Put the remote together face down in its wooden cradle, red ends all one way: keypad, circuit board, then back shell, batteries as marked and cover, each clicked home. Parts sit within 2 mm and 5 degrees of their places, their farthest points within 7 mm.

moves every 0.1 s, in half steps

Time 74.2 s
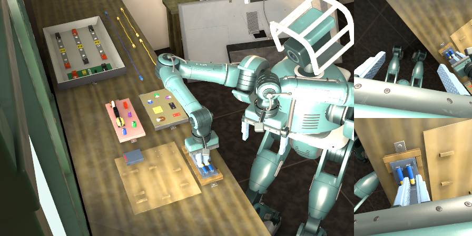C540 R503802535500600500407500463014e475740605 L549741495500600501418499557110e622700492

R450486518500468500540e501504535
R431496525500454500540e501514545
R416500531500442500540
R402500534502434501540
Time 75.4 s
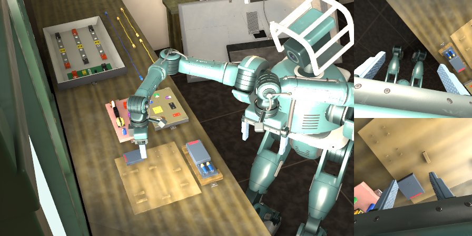C540 R447800555500600499511499401069e476748625 L549741495500600501418499557110e622701492

R436502522502454501500
R459510515499470502500
R475518508499482502500
R489520504
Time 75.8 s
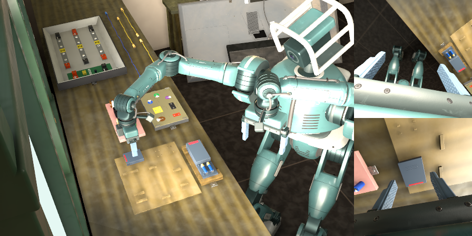C540 R437802558500600498534498406069e476749624 L549741495500600501418499557110e622701492

R497518500
R500512500
hold
hold
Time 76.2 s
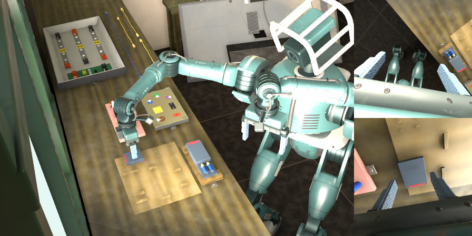C540 R436804558500600499535499406069e476750624 L549741495500600501418499557110e622701492

hold
R501512498503498500500
R503524497
R501532496
R501532498
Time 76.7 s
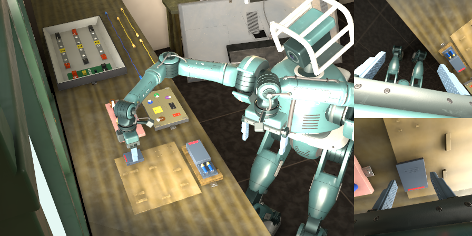C540 R437808558500600500536500407069e475751623 L549741495500600501418499557110e622701492

R501526498
R500518500
R500510500
R500506500
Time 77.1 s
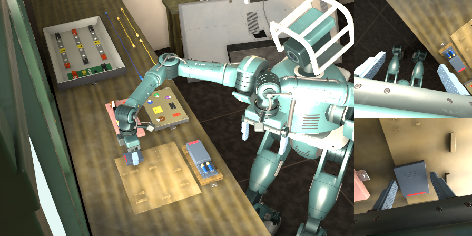C540 R437813558500600500536500407069e475752623 L549741495500600501418499557110e622701492

hold
hold
R500500500500500500474
hold
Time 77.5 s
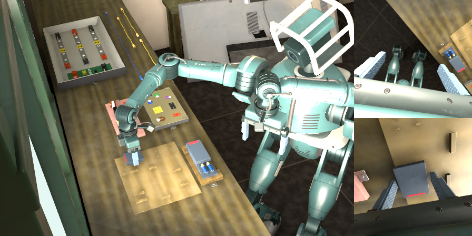C540 R437813558500600500536500407067e475752623 L549741495500600501418499557110e622701492

hold
hold
hold
hold
R500486500
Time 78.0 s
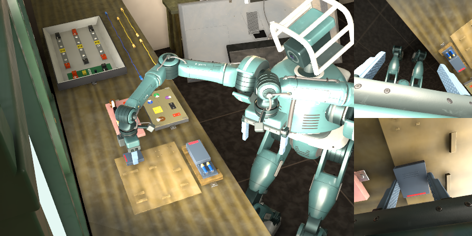C540 R437813558500600500536500407057e475752623 L549741495500600501418499557110e622701492

R501472498500502500500
R508456497500506500500
R518448494500512500500
R533452489500522500500
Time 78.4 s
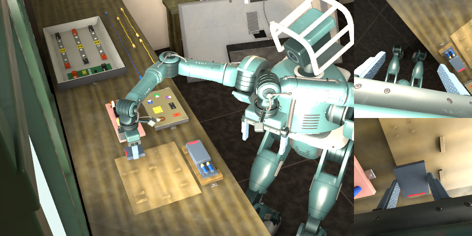C540 R439803557500600499530500405057e475750624 L549741495500600501418499557110e622701492

R552462482500534500500
R573480476501546498500e503488505
R591492470501558498500e502490501
R602498467500566500500e500494497
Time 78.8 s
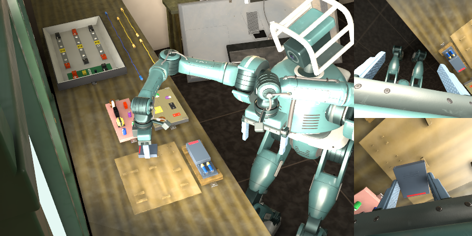C540 R455800552500600501495501400057e476748625 L549741495500600501418499557110e622701492

R607500465500568500500e499490492
R608500463498570499500
R607500465498570499500
R609500465498572499500
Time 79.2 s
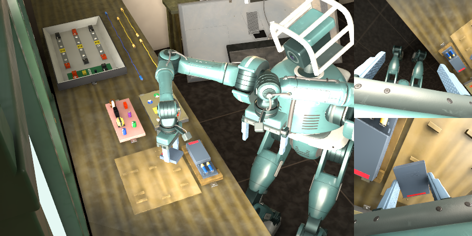C540 R478800545500600500448500415057e475746621 L549741495500600501418499557110e622701492

R608500466498570499500
R604500465498568499500e497474448
R597500467498564499500e500470445
R580500474501554498500
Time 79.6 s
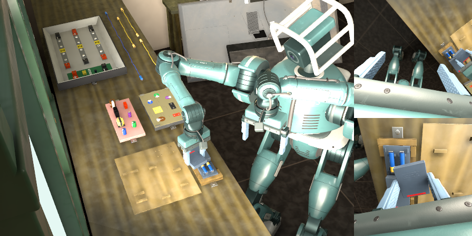C540 R499800538500600500415500447057e475741611 L549741495500600501418499557110e622701492

R565500479501544498500
R544508485498530499500
R529514491498518499500
R513518498500510500500
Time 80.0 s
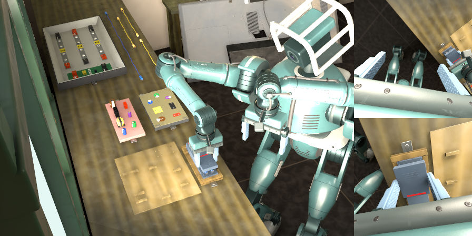C540 R508802535500600500407501465057e475739604 L549741495500600501418499557110e622701492

R504516498
R498510499
hold
hold
hold
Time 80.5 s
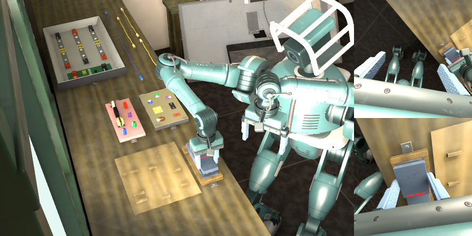C540 R508803535500600500406500465057e475739603 L549741495500600501418499557110e622701492

R499508502
R500516503
R500520503
R500516500
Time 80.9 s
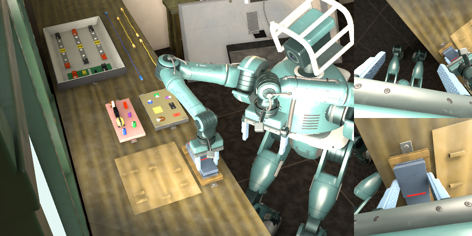C540 R508807536500600500406500465057e475741603 L549741495500600501418499557110e622701492

R500512500
R500510500
hold
hold
R500510500
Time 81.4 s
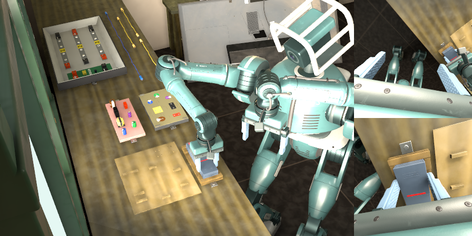C540 R508808536500600500406500465057e475741603 L549741495500600501418499557110e622701492

R500518500
R499524502
R499530502
R499532502
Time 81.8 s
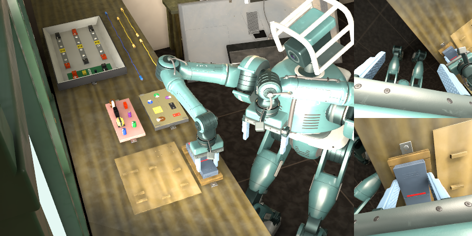C540 R508808535500600500406500465057e474742603 L550741495499600500418499557110e622701492

hold
R499532502501500498500
hold
R499530502
R499520502
R499508502
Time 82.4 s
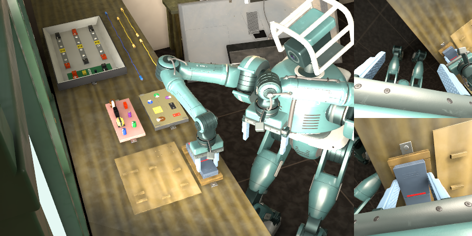C540 R508808535500600500406500465057e474742603 L549741495499600501418499557110e622701492

R499500502e502492501
R499494502
hold
hold
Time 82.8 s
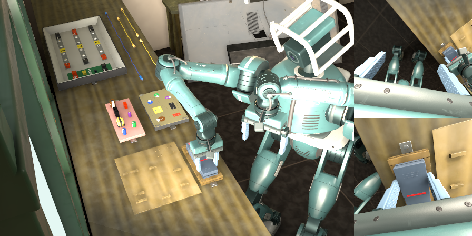C540 R508807536500600500406500465057e475741603 L549741495500600501418499557110e622701492

R500504500
R500508500
hold
hold
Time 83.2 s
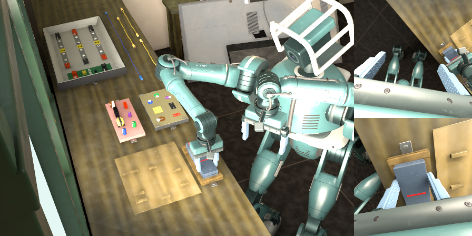C540 R508808536500600500406500465057e475741603 L549741495500600501418499557110e622701492

R500502500500500500510
hold
hold
hold
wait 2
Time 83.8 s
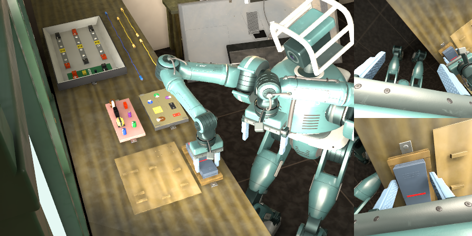C540 R508808536500600500406500465067e475741603 L549741495500600501418499557110e622701492

R500488500
R500478500
R500480500
R502488501
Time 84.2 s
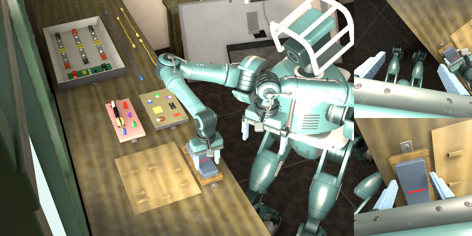C540 R508805536500600500406500465067e475740603 L549741495500600501418499557110e622701492

hold
hold
hold
R500500500500500500467
hold
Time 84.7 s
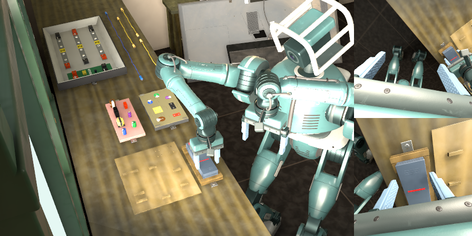C540 R508804536500600500406500465061e475740604 L549741495500600501418499557110e622701492

hold
hold
hold
hold
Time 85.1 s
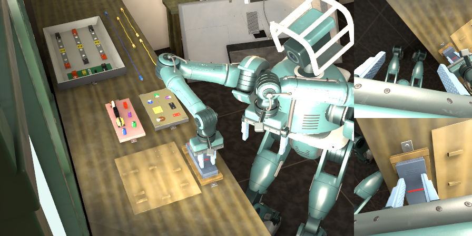C540 R508804536500600500406500465034e475740604 L549741495500600501418499557110e622701492

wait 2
R500504500
R500508500
R500512500
R500516500
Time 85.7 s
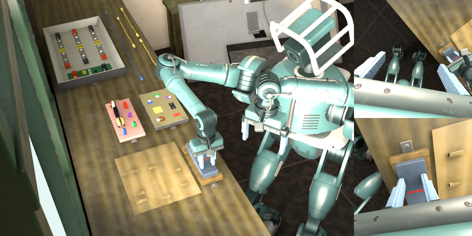C540 R508805536500600500406500465034e475740603 L549741495500600501418499557110e622701492

R500522500
R500534500
R500540500
R500540500
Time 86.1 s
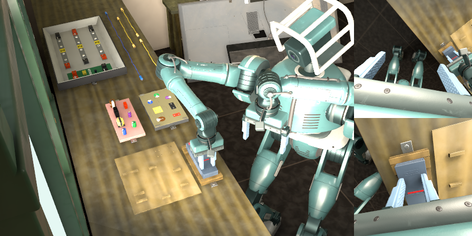C540 R508806536499600499406499465034e475741603 L550741495499600500418499557110e622701492

R499540502
hold
hold
R499520502
R499504502
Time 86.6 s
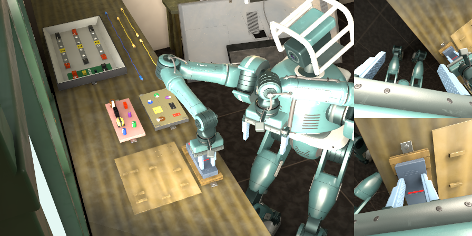C540 R508806536500600500406500465034e475741603 L549741495499600501418499557110e622701492

R500498500
R500496500500500500533
R500496500
hold
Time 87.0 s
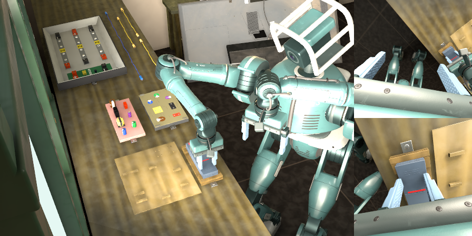C540 R508805536500600501406500465048e475741603 L549741495500600501418499557110e622701492

hold
hold
hold
hold
R500506500
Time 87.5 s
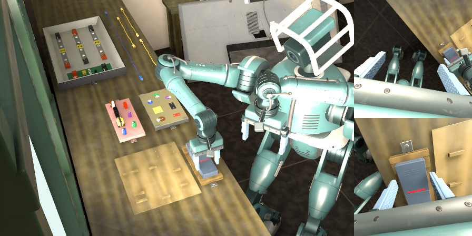C540 R508805536500600500406500465067e475741603 L549741495500600501418499557110e622701492

R500512500
R500514500
R500512500
hold
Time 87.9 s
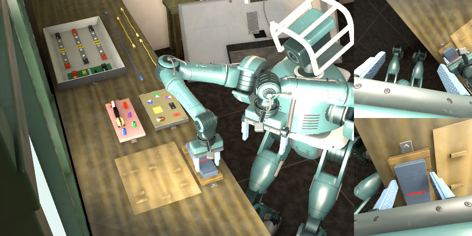C540 R508807536500600500406500465067e474741603 L549741495500600501418499557110e622701492

hold
hold
R500500500500500500477
hold
